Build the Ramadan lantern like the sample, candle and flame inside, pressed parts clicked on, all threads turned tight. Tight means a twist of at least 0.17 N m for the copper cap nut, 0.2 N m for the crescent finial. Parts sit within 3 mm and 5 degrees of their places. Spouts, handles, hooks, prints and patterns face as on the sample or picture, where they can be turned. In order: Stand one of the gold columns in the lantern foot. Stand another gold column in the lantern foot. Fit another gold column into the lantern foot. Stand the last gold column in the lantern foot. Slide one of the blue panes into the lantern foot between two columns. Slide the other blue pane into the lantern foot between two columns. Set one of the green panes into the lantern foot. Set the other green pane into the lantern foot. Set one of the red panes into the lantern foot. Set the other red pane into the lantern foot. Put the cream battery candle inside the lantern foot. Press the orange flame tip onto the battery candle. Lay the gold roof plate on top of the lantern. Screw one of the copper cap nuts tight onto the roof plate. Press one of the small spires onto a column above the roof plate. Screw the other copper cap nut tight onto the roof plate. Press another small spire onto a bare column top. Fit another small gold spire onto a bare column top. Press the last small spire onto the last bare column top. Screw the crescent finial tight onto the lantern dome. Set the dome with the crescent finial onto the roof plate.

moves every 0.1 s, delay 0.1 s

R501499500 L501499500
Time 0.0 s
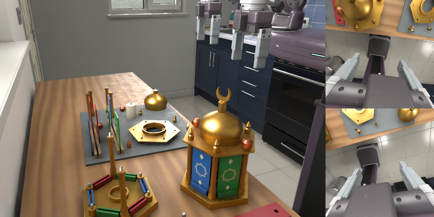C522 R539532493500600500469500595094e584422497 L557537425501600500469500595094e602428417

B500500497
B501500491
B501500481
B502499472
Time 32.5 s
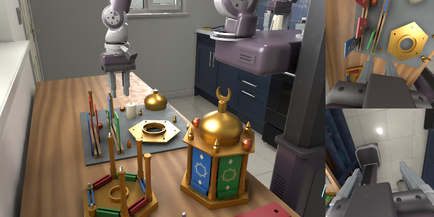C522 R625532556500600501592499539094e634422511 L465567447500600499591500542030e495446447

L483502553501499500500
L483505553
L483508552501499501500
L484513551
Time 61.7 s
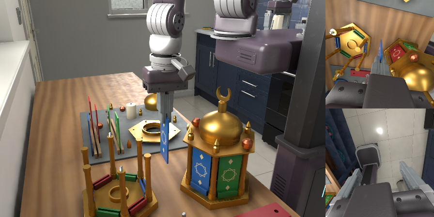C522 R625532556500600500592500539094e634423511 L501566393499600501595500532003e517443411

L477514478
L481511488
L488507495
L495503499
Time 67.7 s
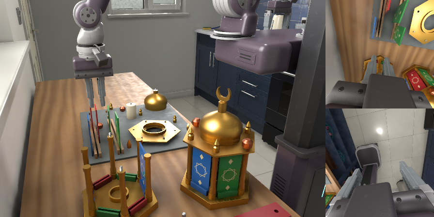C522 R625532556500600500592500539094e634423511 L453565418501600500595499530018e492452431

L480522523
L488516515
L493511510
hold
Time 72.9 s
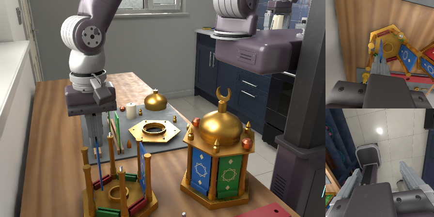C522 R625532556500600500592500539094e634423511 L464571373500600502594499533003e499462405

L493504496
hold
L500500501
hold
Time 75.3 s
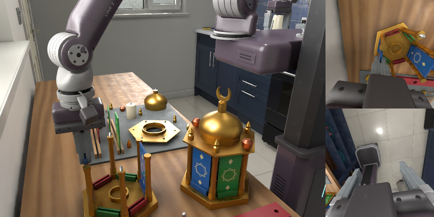C522 R625532556500600500592500539094e634423511 L459577370500600501594499533003e496471402

L501504500
L501505500
L501505501
L501499501
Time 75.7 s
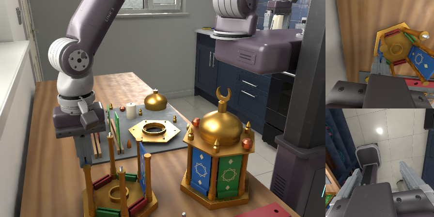C522 R625532556500600500592500539094e634423511 L459579370500600501594499533003e495473402

hold
hold
hold
hold
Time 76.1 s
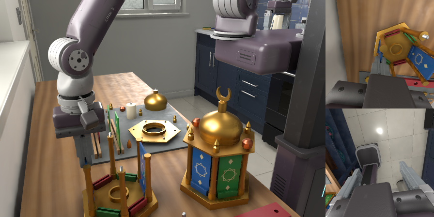C522 R625532556500600500592499539094e634423511 L459579370500600501594499533003e495473402

hold
L500499501500500500510
L500499501500500500506
hold
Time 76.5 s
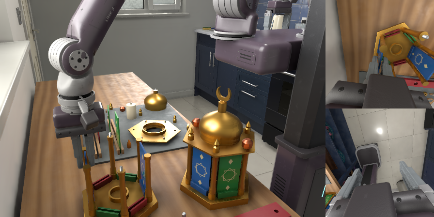C522 R625532556500600500592500539094e634423511 L458579370500600501594499533009e495473402

hold
hold
hold
hold
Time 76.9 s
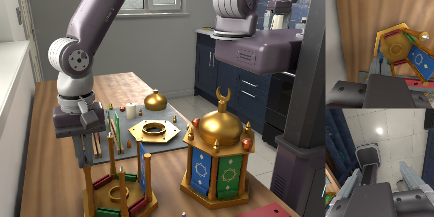C522 R625532556500600501592499539094e634423511 L459579370500600501594499533007e495473402

hold
L501494500500500500511
L502488501
L506481505
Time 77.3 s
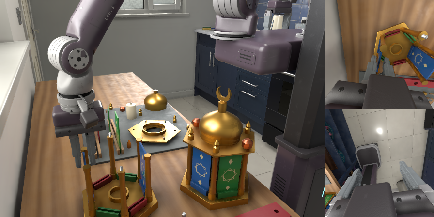C522 R625532556500600501592499539094e634423511 L459578370500600501594499533018e495473402

L511476511499500500500
L519474522
L523476533
L516484544
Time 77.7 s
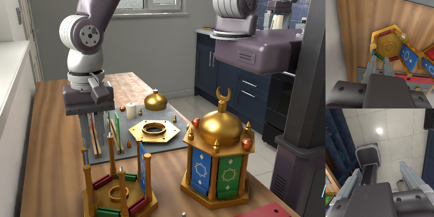C522 R625532556500600501592499539094e634423511 L464569376500600500594500533018e499462406

L505493552
L498498555
L496500555
L496501555501501500500
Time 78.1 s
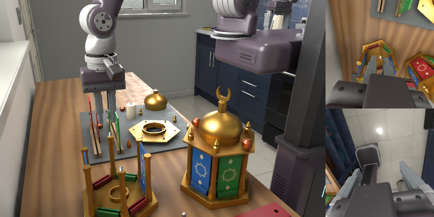C522 R625532556500600501592499539094e634423511 L466566398500600499594500533018e499452417

L497504556
L498509553
L500514551
L501516543
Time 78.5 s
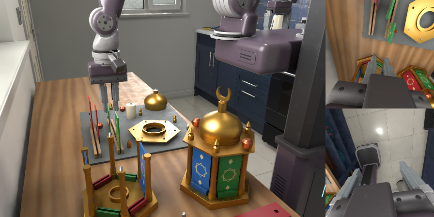C522 R625532556500600501592499539094e634423511 L464569420500600499595500532018e495450430

L503516533
L502512522
L502508513
L502503506
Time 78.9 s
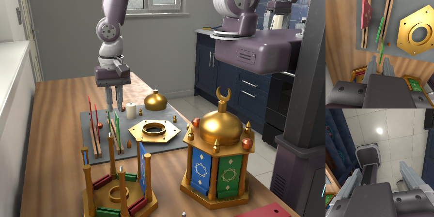C522 R625532556500600500592499539094e634423511 L464575433500600500595500532018e491453438

hold
hold
hold
hold
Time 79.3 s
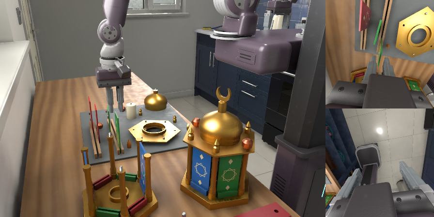C522 R625532556500600500592500539094e634423511 L464575434500600500595500532018e491454439

hold
L501503500
L501506501
L501511501
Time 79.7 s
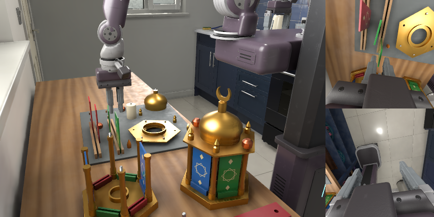C522 R625532556500600500592500539094e634423511 L464576434500600500595500532018e491455439

L502515500
L501513500
L501509500
hold
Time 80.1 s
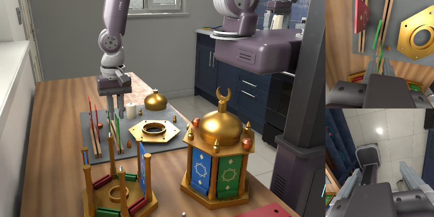C522 R625532556500600500592500539094e634423511 L464581434500600500595500532018e488459439

hold
hold
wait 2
L502499500
hold
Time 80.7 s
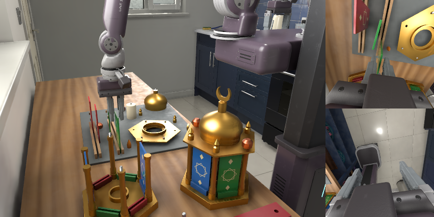C522 R625532556500600500592499539094e634423511 L464583434500600500595500532018e488460439

hold
hold
L501499499500500500482
hold
L501499500
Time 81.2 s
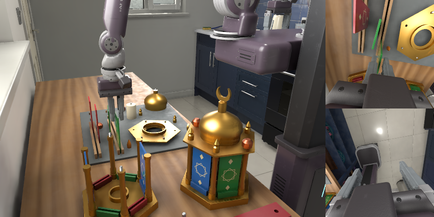C522 R625532556500600500592499539094e634423511 L464583434500600500595500532003e488460439

hold
L501496500
L501491500
L501482500500497500500
L501472500500491500500
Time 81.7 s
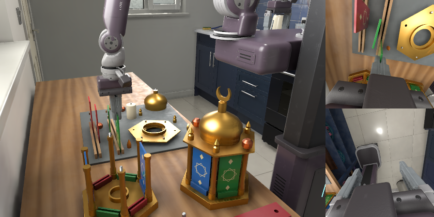C522 R625532556500600500592499539094e634423511 L464581434500600500595500532003e489459439

L504469492500482500500
L510475477500471500500
L515485462500465500500
L519493452500463500500
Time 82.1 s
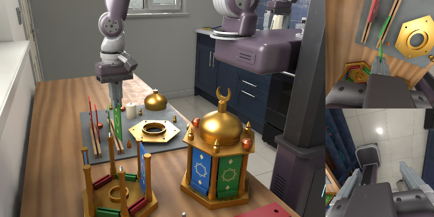C522 R625532556500600500592500539094e634423511 L466570429500600500583500556003e495450437

L521498447500462500500
L521500447500462499500
L518503451500468499500
L511507459500478500500
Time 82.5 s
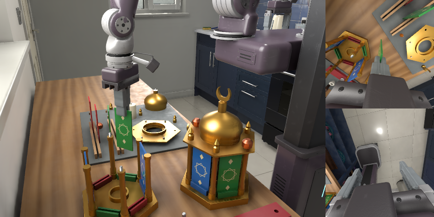C522 R625532556500600500592500539094e634423511 L475568408500600501540499591003e501448423

L506509469499487500500
L502508480499494500500
L500505489
hold
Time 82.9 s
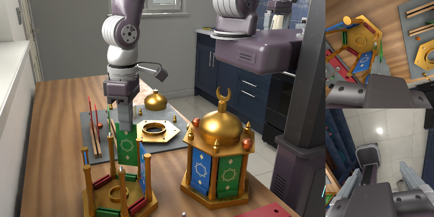C522 R625532556500600500592500539094e634423511 L478572395500600501519499598003e503453414

hold
hold
hold
L500499501
hold
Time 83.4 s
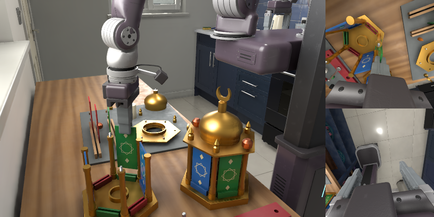C522 R625532556500600500592500539094e634423511 L478572394500600501519499598003e503453413

L500499501
hold
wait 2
L501500499
L501500497
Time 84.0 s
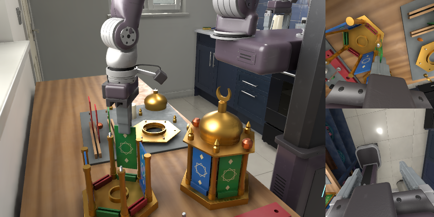C522 R625532556500600500592499539094e634423511 L477572394500600501519499598003e503453413

L501500496
L501502496
L501503496
L500503497
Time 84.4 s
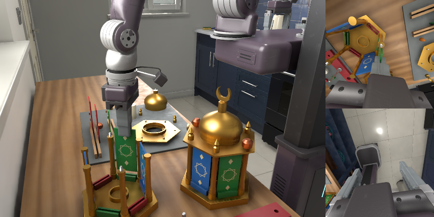C522 R625532556500600500592500539094e634423511 L477573392500600501519499598003e503454412

L500504499
L501505500
L501505500
L501504500
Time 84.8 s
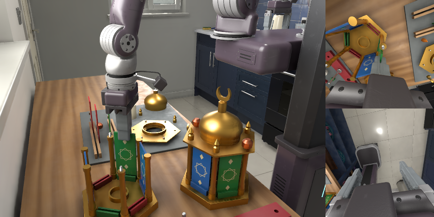C522 R625532556500600500592500539094e634423511 L477576391500600501519499598003e502456411

L501504501
L501505501
L501505501
L501505500
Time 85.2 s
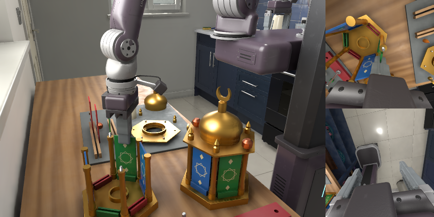C522 R625532556500600500592500539094e634423511 L477578391500600501519499598003e501458410

L501504500
L501504501
L501503501
L501499500
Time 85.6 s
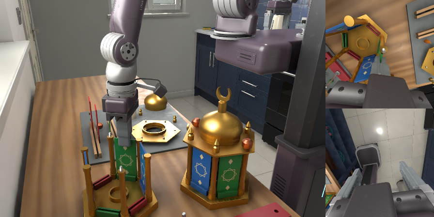C522 R625532556500600500592500539094e634423511 L477580391500600501519499598003e500460410

hold
hold
hold
L501499501
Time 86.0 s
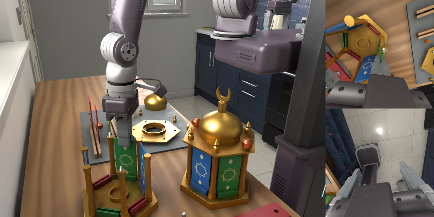C522 R625532556500600501592499539094e634423511 L477580391500600501519499598003e501459410

hold
L501499501500500500510
L500499501500500500506
hold
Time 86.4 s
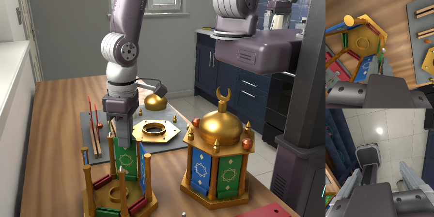C522 R625532556500600500592499539094e634423511 L477580391500600501519499598013e501459410

hold
hold
hold
hold
